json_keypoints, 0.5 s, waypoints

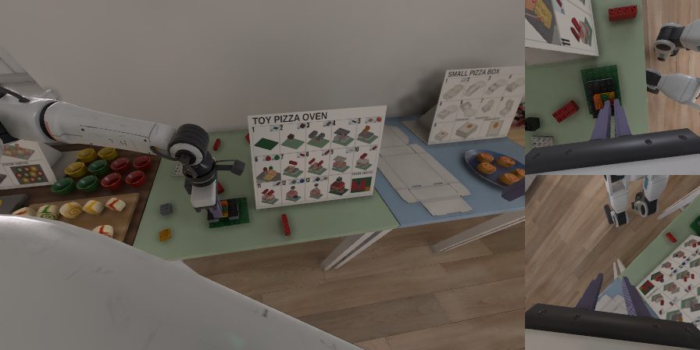R 399 -301 317, 0 0 -100, 46 89 0, 44. L 336 241 58, 0 0 -100, -87 -49 0, 8. Base. Head 20 50. Camera 142 26 532, 60 22 -77, 34 -94 0
{"right": {"points": [399.1, -300.6, 437.2, 384.5, -329.2, 317.2, 414.2, -272.0, 317.2]}, "left": {"points": [335.5, 241.2, 178.3, 323.4, 234.2, 58.3, 348.0, 248.0, 58.3]}, "base": [0.0, 0.0, 0.000], "head": [0.351, 0.872]}

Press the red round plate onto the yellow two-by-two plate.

{"right": {"points": [399.5, -300.4, 437.7, 384.6, -329.2, 317.7, 414.3, -272.1, 317.6]}, "left": {"points": [335.7, 241.3, 178.8, 319.1, 231.8, 58.8, 352.5, 250.5, 58.8]}, "base": [0.1, 0.0, 0.000]}
